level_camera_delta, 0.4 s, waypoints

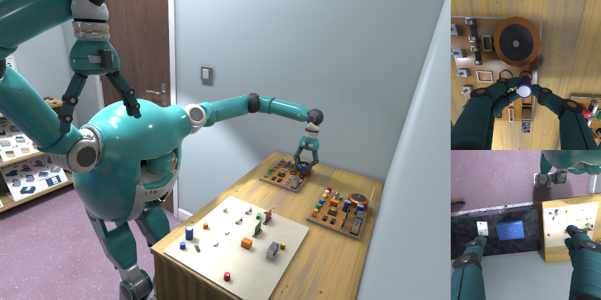R -241 176 542, 0 100 0, 61 0 79, 126, tips 0 -75 146, 12 74 147, -12 74 147. L 391 553 1130, -2 100 1, 83 2 -56, 15, tips 0 16 145, 12 -16 146, -12 -15 146. Base. Camera 624, 2 40 92, 100 -5 0

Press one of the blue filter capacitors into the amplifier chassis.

R500500499 L502504501500500500486t500483493i500515494m500513495 B500500500
